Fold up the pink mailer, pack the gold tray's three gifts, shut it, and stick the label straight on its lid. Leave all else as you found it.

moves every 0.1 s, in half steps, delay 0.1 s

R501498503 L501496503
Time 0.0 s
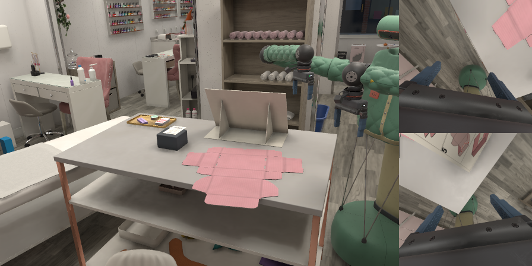C521 R630614665500600500465500594110e612576789 L641618549500600500465500594110e743581477

R501494503 L501494503
R501486503e497494496 L502486501e490492502
R502474501e497480496 L502474501e491478500
R504462502e497468496 L504460502e491464500
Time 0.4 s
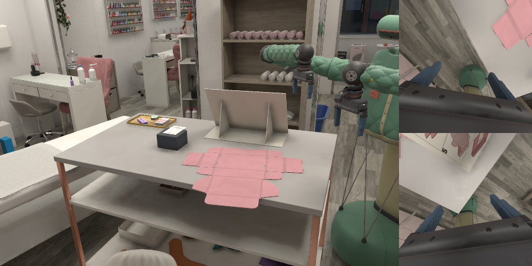C521 R630612665500600500465500594110e612573789 L640615548500600500465500594110e743578477

R504454502e495462496 L503452504e490460502
R501444503e497458496 L501444503e488456501
R501442503e498456495 L501442503e488454503
R501452503e497462496 L502450501e490458502
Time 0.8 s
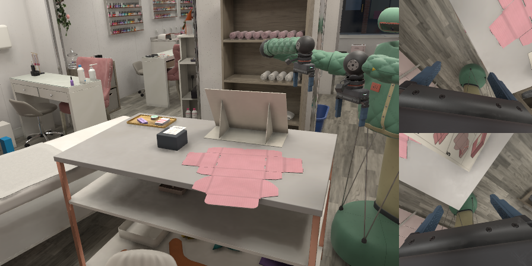C521 R630601665500600500465500594110e612564789 L641605549500600500465500594110e743569477

R502456501e495464496 L502454501e490460502
R502456501e495464496 L502456501e490460502
R502452501e497460496 L501452503e490458502
R503458504e497464496 L501458503e490464502
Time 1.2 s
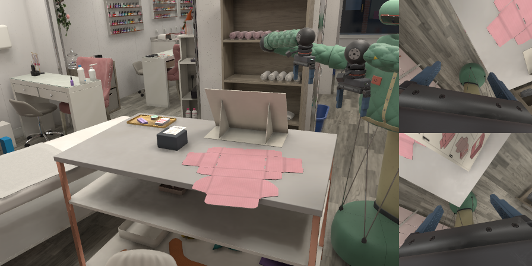C521 R630592665500600500465500594110e612555788 L641596548500600500465500594110e743560477

R503458504e497466496 L501458503e488464501
R502460501e495466496 L504460502e490464502
R502456501e495464496 L501454503e490460502
R502458501e495466496 L501456503e490462502
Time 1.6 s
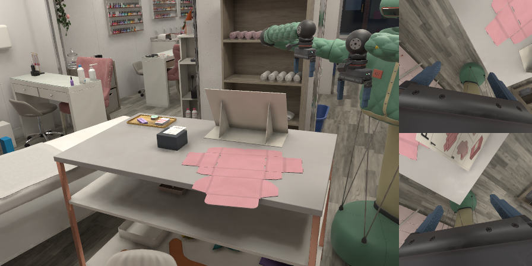C521 R630584665500600500465500594110e612547788 L641588549500600500465500594110e743551477

R501460503e497466496 L501458503e488464501
R501458503e497466496 L504458502e490464502
R503460504e497468496 L504460502e490466502
R504460502e495470496 L501460503e490466502
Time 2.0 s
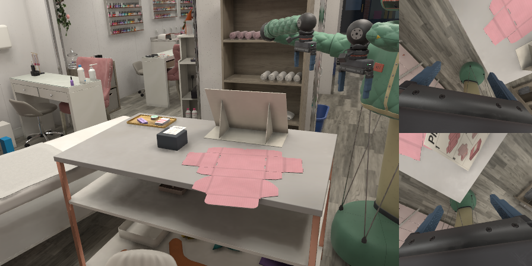C521 R630576665500600500465500594110e612538789 L641579549500600500465500594110e743543477

R504464502e495472496 L501462503e488468501
R501462503e495468496 L501460503e488464501
R501464503e496466498 L502464501e491462500
R501472503e497472496 L503472504e491468500
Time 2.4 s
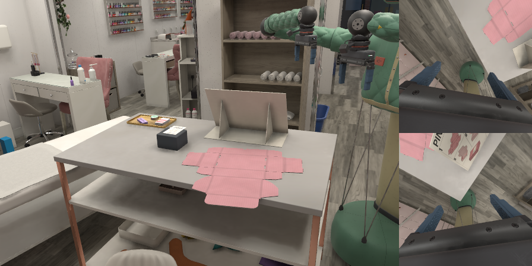C521 R630568665500600500465500594110e612531789 L640572548500600500465500594110e743535477

R504486502e495488496 L503484504e491484500
hold
hold
hold
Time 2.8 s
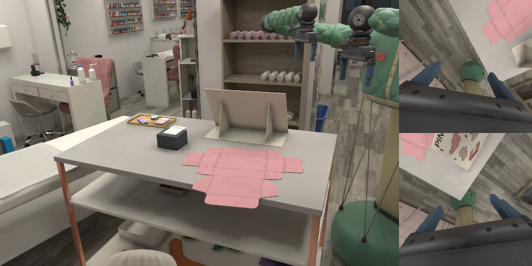C521 R630567665500600500465500594110e612529789 L641571549500600500465500594110e743533477

R501496503
hold
hold
R506496501498502499500
R510496498495504496500
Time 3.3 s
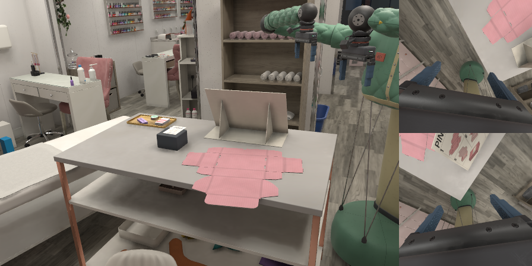C521 R630567665500600500466500594110e612529789 L641570549500600500465500594110e743533477

R513498495494506493500
R519498493493510488500e501504503
R524498491490512484500e504504506
R530496488489516481500e503506508
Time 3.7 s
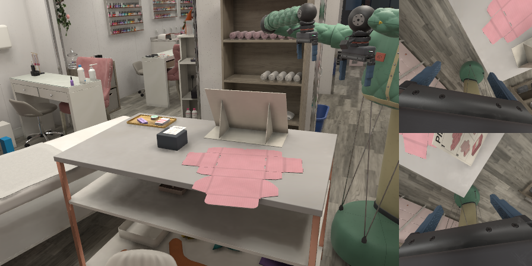C521 R633567663508599494472508596110e613529790 L640571549500600500465500594110e743533477

R534494485488518479500e501512507
R539490483485522475500e506508512
R541486479483524470500e507510517
R544480477483528465500e507510517
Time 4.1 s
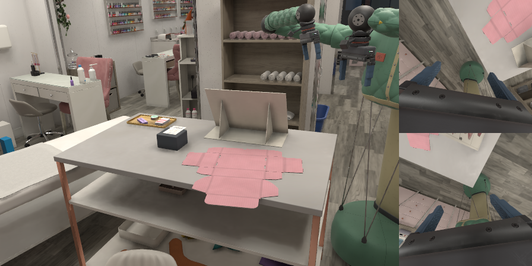C521 R641566659523596482489521597110e615530793 L640570549500600500465500594110e743533477

R545474475483532461500e508514515
R545466470483536457500e510512520
R543458470483540452500e513512519
R538450467485542448500e512512521
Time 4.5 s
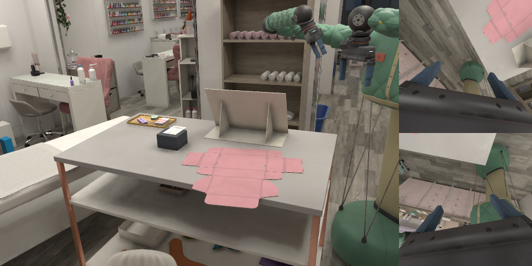C521 R649559653543582463522531593110e618531798 L640570549500600500465500594110e743533477

R533442467486544445500e512514521
R525434465487548439500e515516525
R514428467489550435500e517516526
R500420467490552429500e517516524
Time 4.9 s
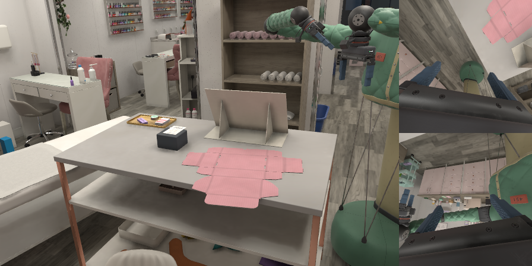C521 R654547645556556439563520575110e622533804 L640571549500600500465500594110e743533477

R486416469490552427500e517516524
R471416473492552423500e518516526
R453416478493554417500e520518527
R437420483495552413500e519514525
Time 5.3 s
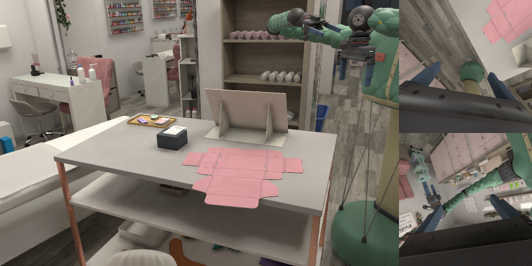C521 R648530639550522416586480546110e627535810 L640570549500600500465500594110e743533477

R418428490495554409500e521514526
R405438499495554407500
R393452511494554404500
R383468522494552402500
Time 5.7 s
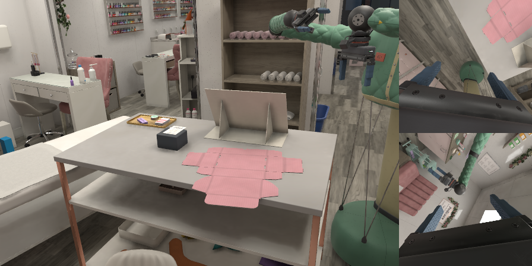C521 R629517639519494402567428517110e633537817 L640570549500600500465500594110e743533477

R376486532492552401500
R377504544493552404500
R377524554492554401500
R385542565491554403500
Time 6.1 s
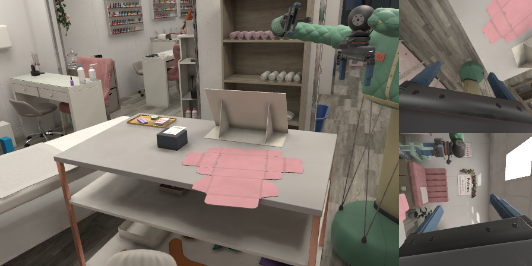C521 R603518648475490404507401508110e639539824 L640570549500600500465500594110e743533477

R396560575490554404500
R408574582489554406500
R423584587491554407500
R440590589490554409500
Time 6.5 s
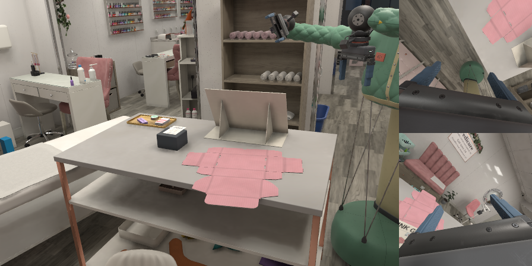C521 R583533664441512420449418525110e646543830 L640570549500600500465500594110e743533477

R460590589490556413500 L503498499
R481590586492554419500
R499590586494554420500
R514584582496552425500
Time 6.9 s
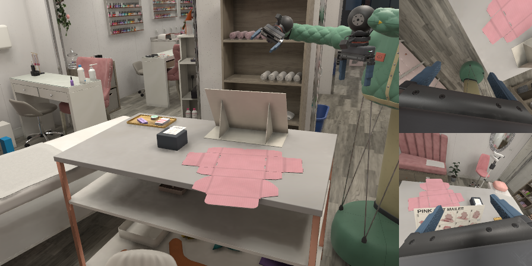C521 R578552683432547443426460555110e651545834 L640570549500600500465500594110e743533477

R528576577497550428500
R539566572499548433500
R547558569501548436500
R554548563505544443500
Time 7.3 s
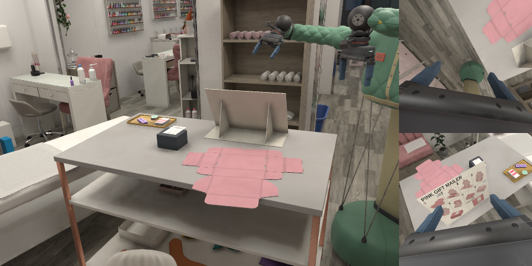C521 R585568698447576464440496580110e655546836 L640570549500600500465500594110e743533477

R557538556507540448500
R559532552508536451500
R559524548508532455500
R558516545510530460500
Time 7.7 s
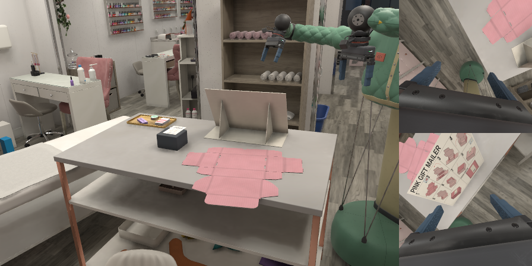C521 R597575710470593479465510593110e657546838 L640570549500600500465500594110e743533477

R554510539511526468500
R550506535510522469500
R544502530510518474500
R539498525510516478500
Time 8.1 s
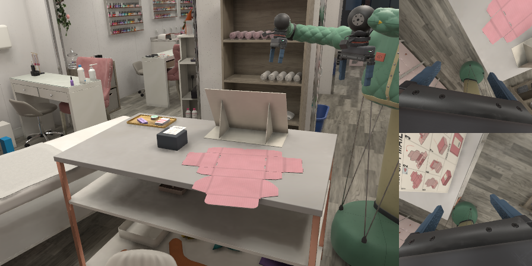C521 R607578717488599489484509598110e659547839 L640570549500600500465500594110e743533477

R534498521509512482500
R527496517507510486500
R521496512505508489500
R514496507
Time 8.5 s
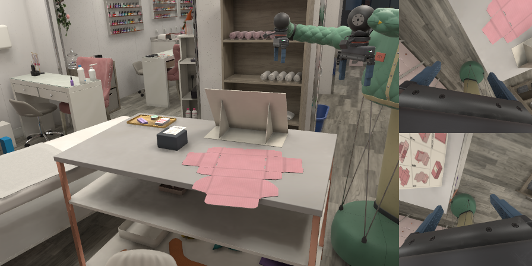C521 R612578721499600495492505600110e660547839 L640570549500600500465500594110e743533477

hold
R504498500501500498500
hold
hold
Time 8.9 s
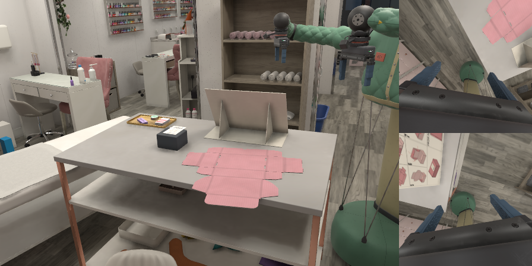C521 R613578722500600495493505600110e660547839 L640570549500600500465500594110e743533477

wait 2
R503496499
R504494500
R505492498
R505494498
hold
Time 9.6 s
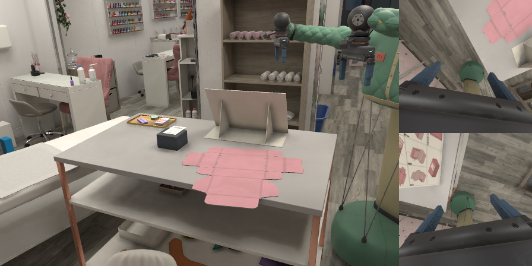C521 R613577722500600495493505600110e659547839 L640570549500600500465500594110e743533477

hold
hold
B500498502
B499495506
B499490510
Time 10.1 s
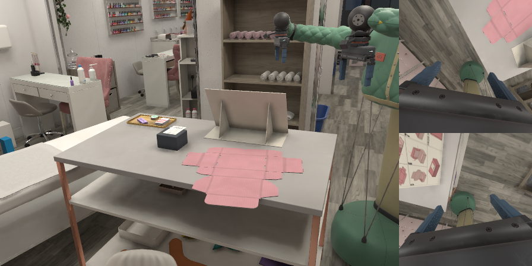C521 R613577721500600496492504600110e658547839 L641571549500600500464500593110e744533478

B499486514
B498481519
B497477524
B497473528
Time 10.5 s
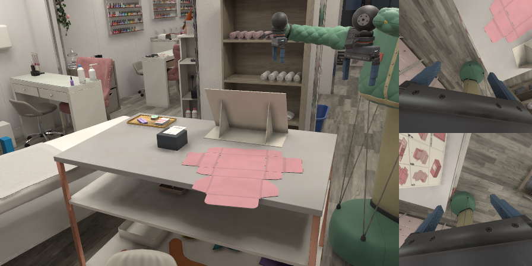C521 R609577720501600496487504599110e647547840 L646571549500600500459500591110e753533484

B497470532
B497465536
B497461540
B496458543
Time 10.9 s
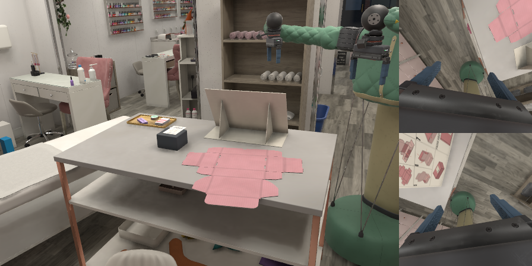C521 R601577717501600496477504597110e627547841 L655570551500600500450500587110e768533497

B496455547
B496452550
B495448553
B496445557
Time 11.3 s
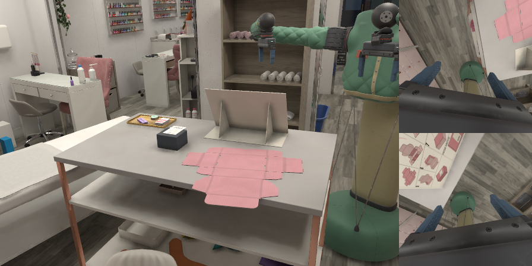C521 R590577713502600496463505593110e597547838 L668570557500600500438500579110e787533519

R502498496 B497444559
B496441562
B496439562
B496438564
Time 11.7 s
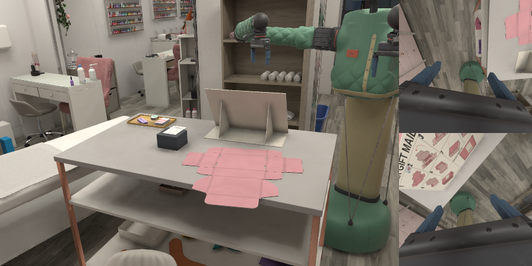C521 R578577703502600496447504585110e563547829 L683571563500600500425499566110e805533548

B496437565
B496435568
B496434570
B495435568
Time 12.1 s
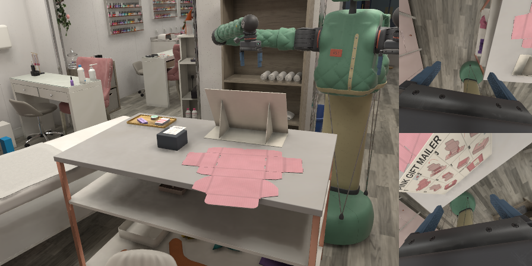C521 R566577692503600497432505573110e528547813 L695570575500600500414500551110e820533583

B495433569
B496434568
B496436566
B496435567
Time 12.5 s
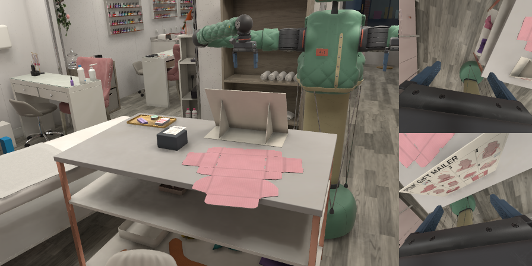C521 R557577679504600497419505558110e496547789 L707570589500600500406500533110e827533622

B496437566
B496437566
B496439563
B496442560
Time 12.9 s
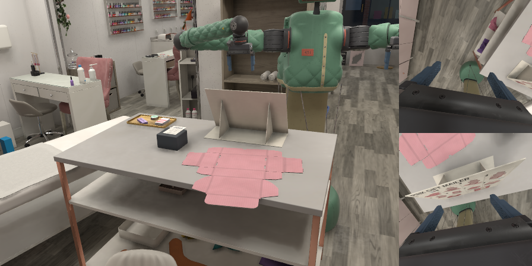C521 R551577664504600498409505542110e470547761 L715570604500600500401500515110e827533659

B496445557
B496446555
B496448553
B496452551
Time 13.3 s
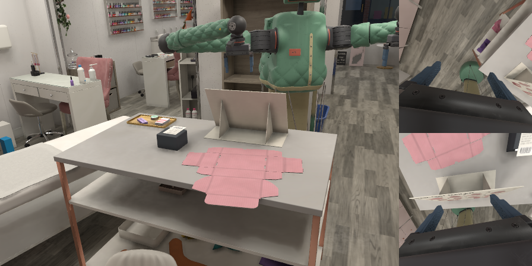C521 R548577651504600499404505527110e453546732 L719570618500600500400500499110e821534691

B497455547
B497458543
B497463539
B496467535
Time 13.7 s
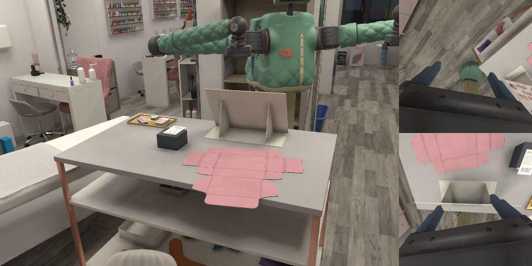C521 R546577640505600499401505514110e442547710 L721570630500600500401500486110e814533714

B497469532
B497474527
B498477524
B498482518
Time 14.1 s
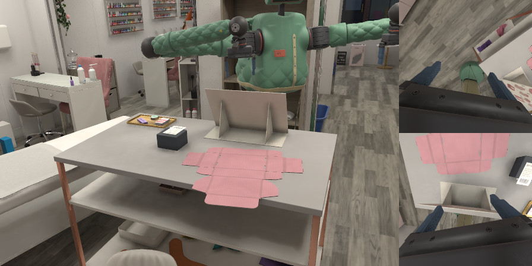C521 R547577633505600500400505506110e437547694 L722570637500600500403500478110e807533730

B499486514
B499491510
B500496505
hold
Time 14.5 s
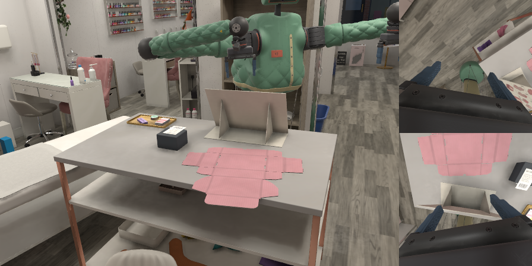C521 R547577631505600500400505503110e435547688 L722570640500600500403500475110e804533735

hold
hold
hold
R496500503500500500460 L493500501500500500460
